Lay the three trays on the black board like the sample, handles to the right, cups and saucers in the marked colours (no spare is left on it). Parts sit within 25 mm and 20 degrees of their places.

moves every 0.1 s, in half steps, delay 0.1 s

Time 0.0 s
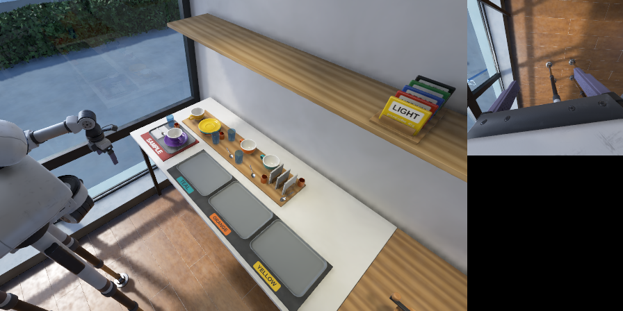C546 R348710449499600500584500445110e270668407

hold
B502501499
B509504496
B518508492
B528512489
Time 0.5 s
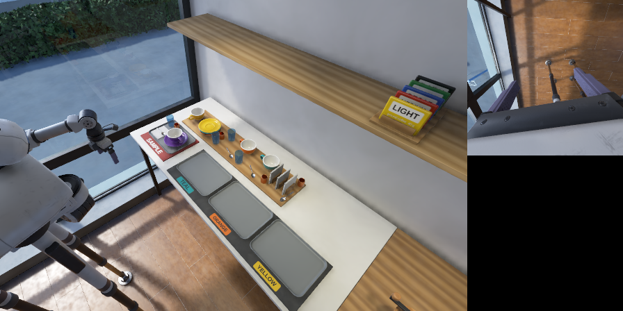C546 R349710450499600500583501445110e270668409

B536515485
B543518482
B549521479
B555523477
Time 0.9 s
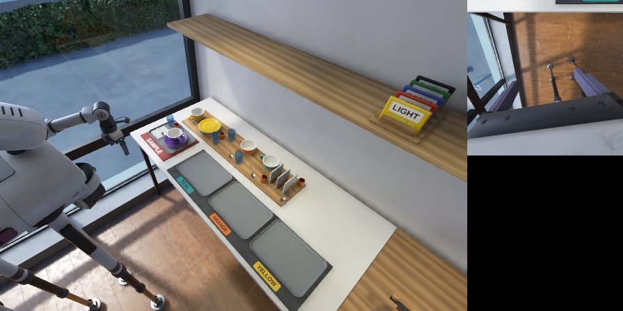C546 R361710469499600500580501440110e280668433

B559524475
B562525474
B563526474
B563527474
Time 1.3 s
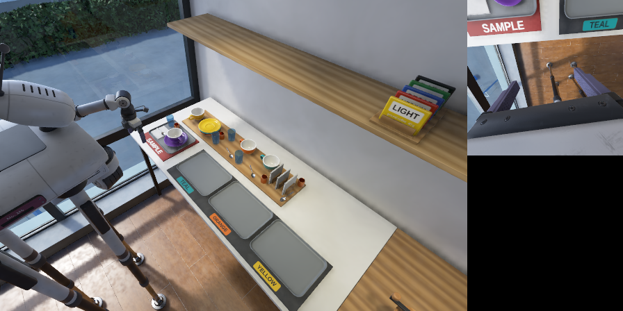C546 R378710493499600500575501434110e294668463

B562526474
B560525475
B556523476
B550521478
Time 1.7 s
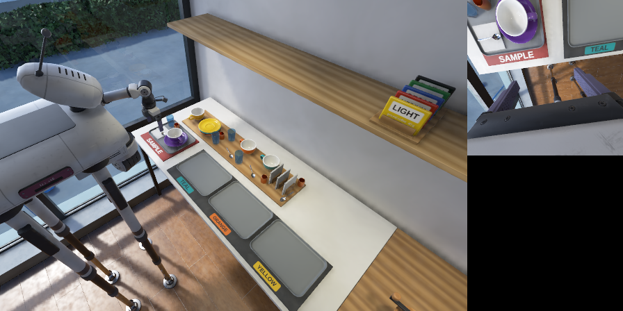C546 R397710516499600500570501428110e311668492

B544518481
B537516485
B530513488
B521509491
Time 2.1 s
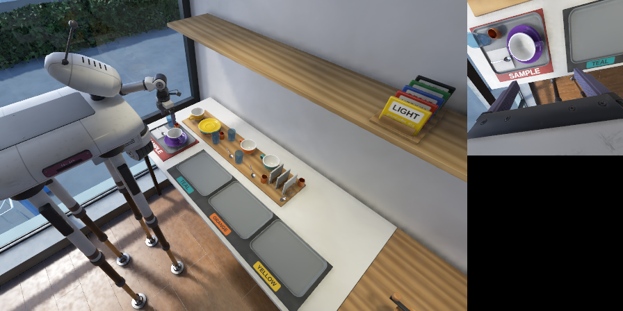C546 R410710530499600500566500425110e323668510

B512505495
hold
hold
hold
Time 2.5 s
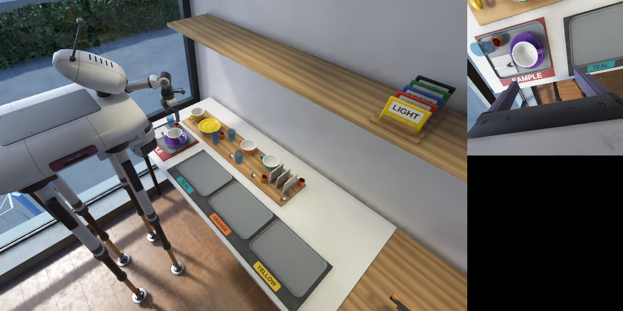C546 R412710532499600500566501425110e325668514

hold
hold
R510516522496494496460
R521534545491488492460
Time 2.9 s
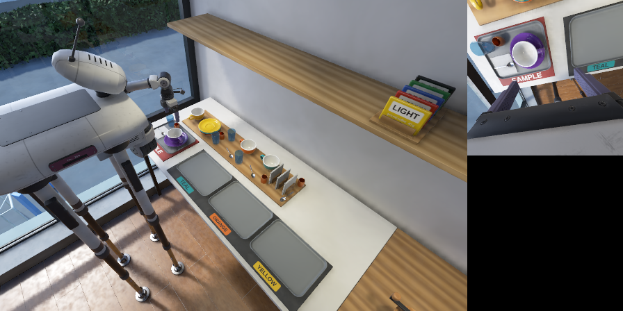C546 R412710532500600500566500425110e325668513

R531548565488484489460
R536552574488482487500
R537554576488480484460
R536554577488480484460
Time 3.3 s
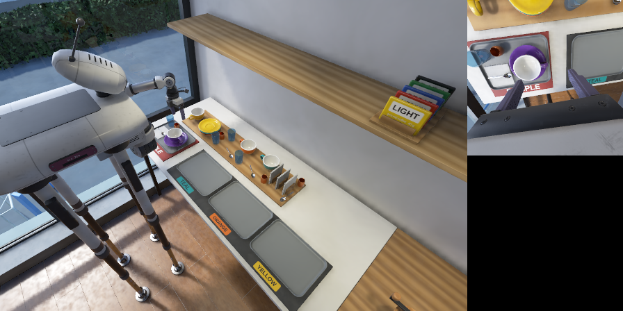C546 R420722549510599490575485436075e330678522

R537556578488482484460
R537556578490482484460e527546530
R539556577490480484468e526544525
R539556577492480482500
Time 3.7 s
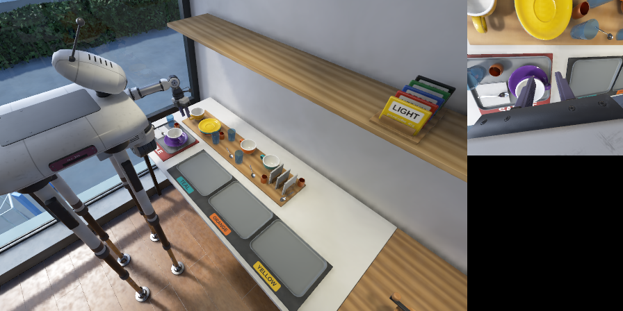C546 R428735565524596484581471449026e336689529

R536560577492480482500
R534562576492480482500
R533564569493480481500
R529564561495482482500
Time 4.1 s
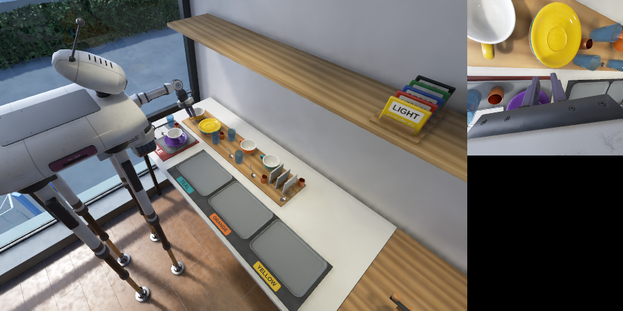C546 R435748581538591482583457463023e343701534

R521558545496484486500
R513546528496488489500
R505526512
R502508504
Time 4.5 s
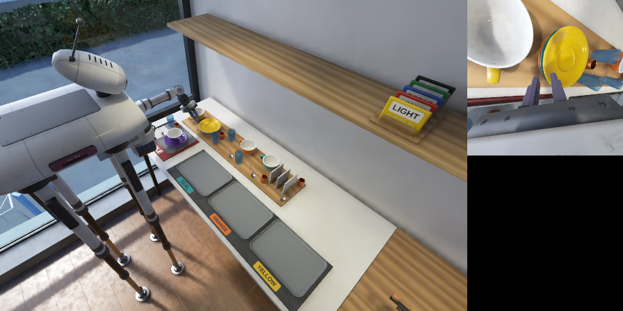C546 R438758587547587482582450471023e345708534

hold
hold
hold
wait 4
R511518491
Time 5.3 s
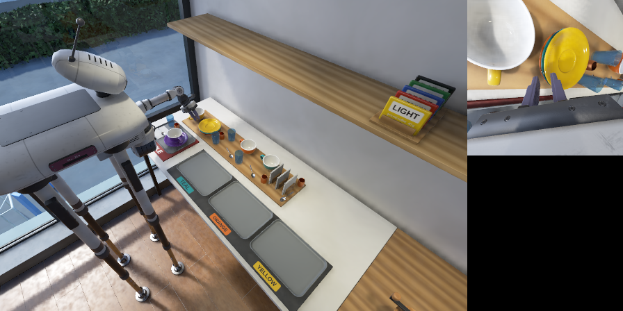C546 R438758587547587483582450471023e345709534

R522536485499498501500
R525538487
R518528495
R507516498
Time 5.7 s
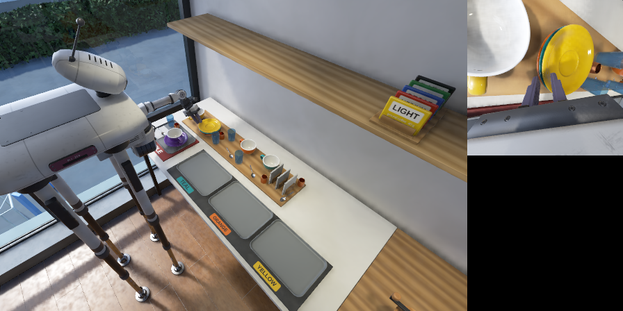C546 R442765585546587483582451472023e347713535

hold
R500500500
hold
R500500500500500500478
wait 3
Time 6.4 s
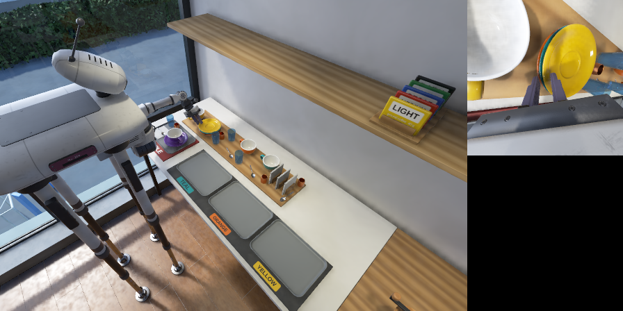C546 R443766585546587483582451472016e347713534

R500500500
R500504500501500501500
R500502500501500501500
R500500500498500496500
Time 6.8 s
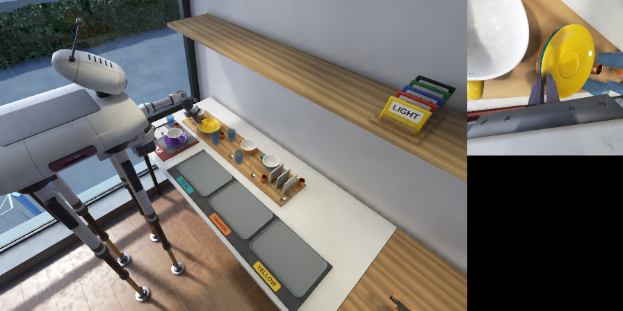C546 R443766585547587483582450472007e347713534

R500496500495500488500
R499492501493500478500
R499486501491500471500
R500482500489500467500
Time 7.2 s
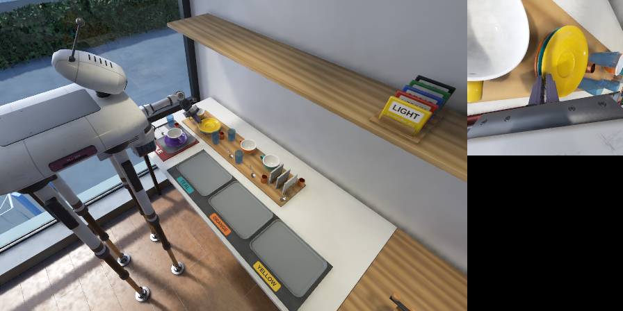C546 R443764585558578479574438474005e345720531

R500478500489500467500
R500468500490500472500
R500452497492502479500
R509426481496506486500
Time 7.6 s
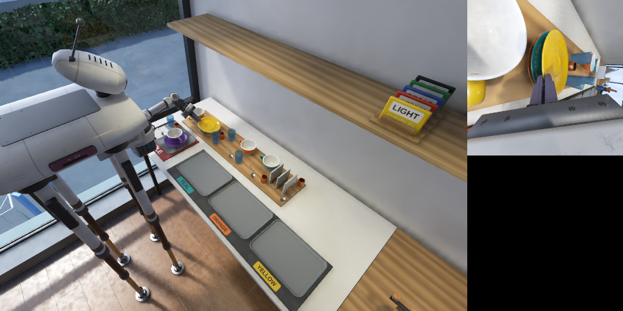C546 R443758585574562473559422480003e345726528

R520412462498508493500
R533422438499510499500
R542444422499510499500e487480499
R547464411500510497500
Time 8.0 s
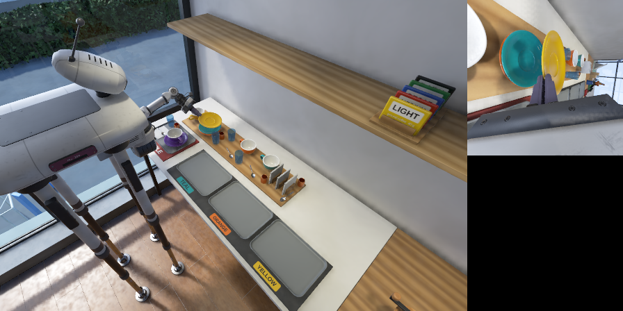C546 R447743577574559469555419478003e343722529

R549478405499510499500
R554492403499510499500
R554500403499510499500
R551504403499510499500
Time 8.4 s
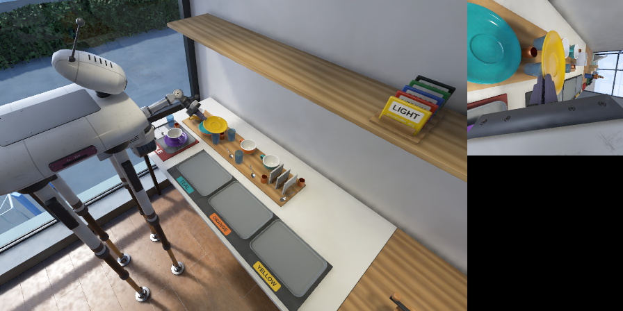C546 R460739554572559463553419474003e343722528

R551506403499510499500
R551510403499508499500
R551508403500508497500e522504511
R549508405500510497500
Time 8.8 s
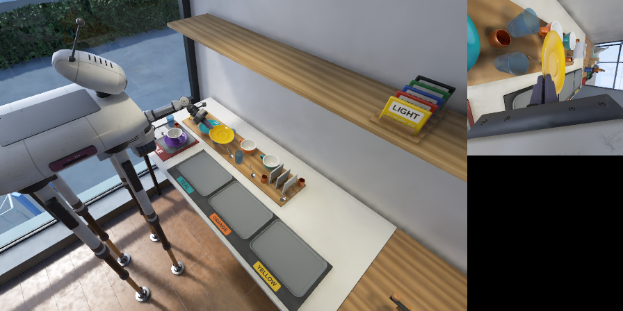C546 R471740533569559458551419471003e346724530

R549508405500510500500
R551508403500510500500
R551508403499510499500
R551506403499510499500
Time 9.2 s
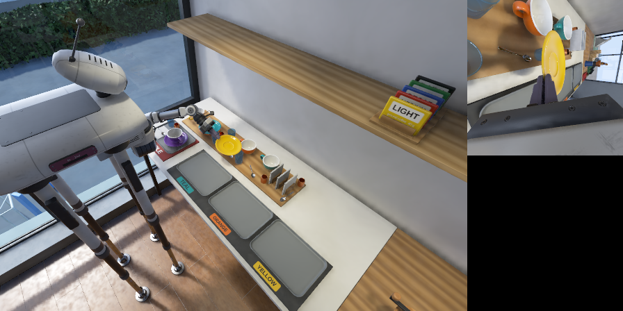C546 R482742512566559454548419466003e355724535

R551506403499510499500
R551508406499510499500
R549508405499510499500
R551508403499510499500
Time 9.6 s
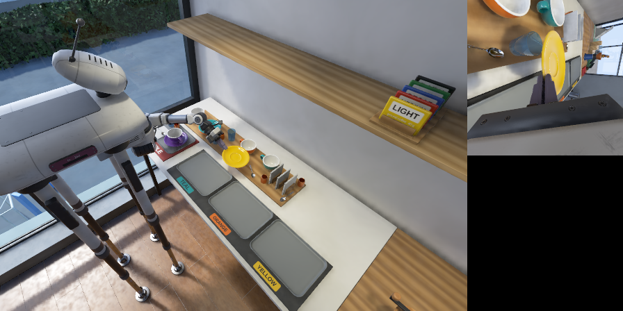C546 R493744492563559449546419463003e371723541

R551508403499508499500
R549508405499508499500e595506507
R549506405500510497500e599510500
R552506405500510497500e604510494
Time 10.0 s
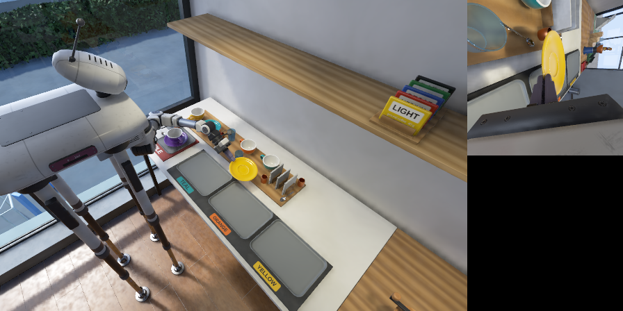C546 R504746470559559444543419460003e392723544

R552506405499508499500e605510486
R552508405500508500500e606512479
R551508406500510500500
R551506406499510499500
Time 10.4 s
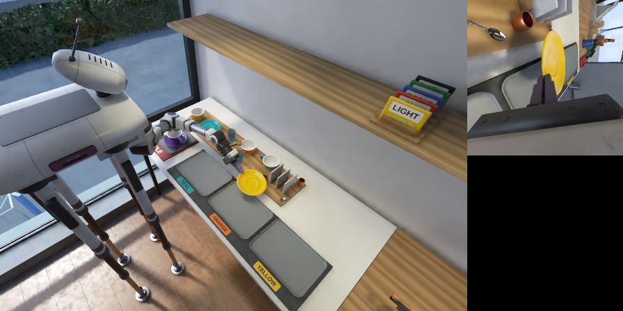C546 R515748449555559441540419457003e415725540

R552506405499508499500
R552508405499508499500
R551508406499508499500
R551506406499510499500
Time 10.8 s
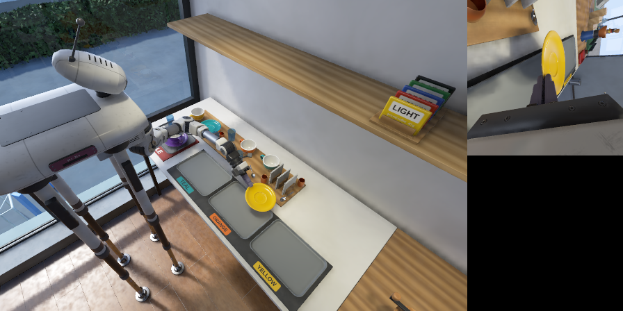C546 R526750429551559437537419454003e437725530

R552506405499510499500e582506434
R554506406499508499500
R552506408499508499500
R552508408499508499500
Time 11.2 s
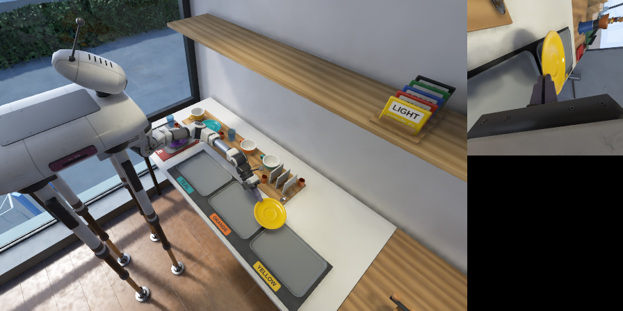C546 R536752410547559434534419452003e451725519

R554508406499508499500
R554508406499508499500
R554510409500508500500
R554512409499508499500
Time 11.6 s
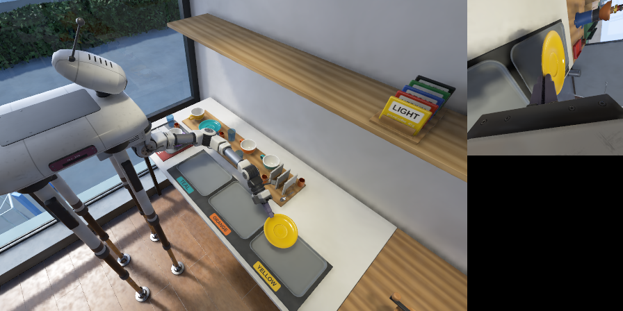C546 R547754389542559431531419450003e466723501

R554518409499508499500
R553528413499508499500
R548536422499508499500
R534548447499506499500
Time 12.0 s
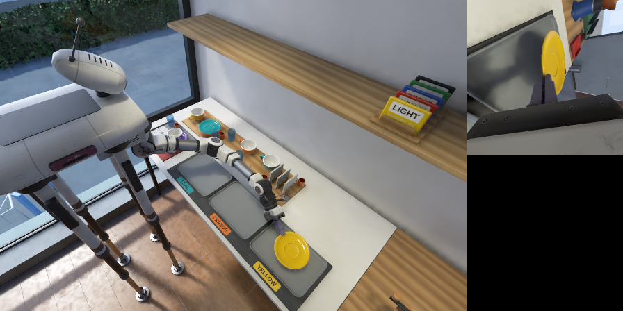C546 R558758369537559428527419448003e475722478

R520556475
R511550494
R504538501500500500500
R502524504
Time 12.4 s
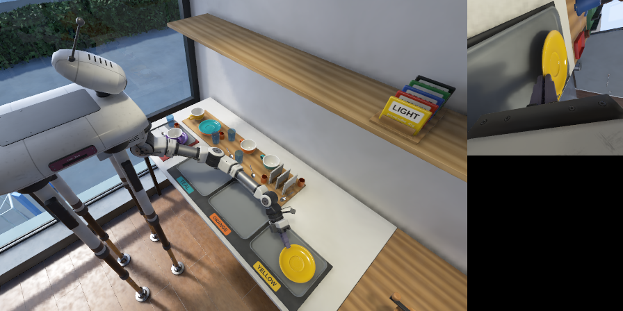C546 R563768361535557426525418448003e476727466

R501510501
hold
hold
R500506500503500503500
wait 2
R500500500500500500500
